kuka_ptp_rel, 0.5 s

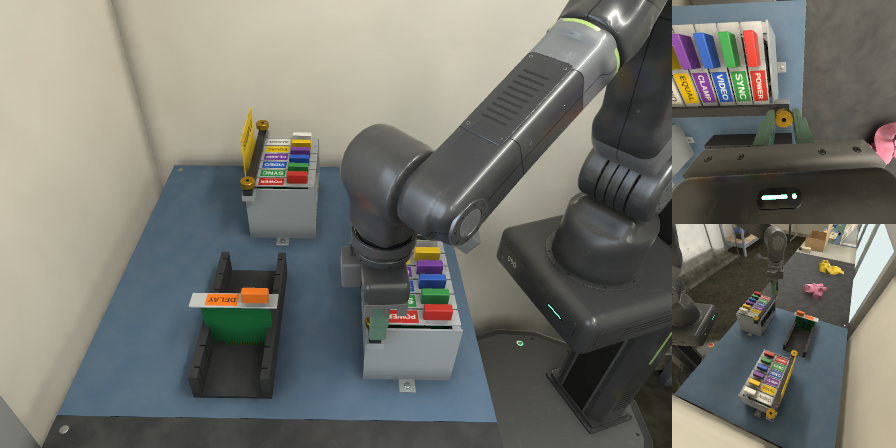R joints -20 33 86 0 61 -143, 534 107 156, 0 0 -100, 28 96 0, 24. Torso joints 427. Camera 713 471 650, -25 -72 -64, -95 32 1

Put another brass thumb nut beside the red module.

PTP_REL {A1 0.20, A2 -0.12, A3 0.33, A4 0.18, A5 -0.37, A6 -0.28}
GRIP(0.0)
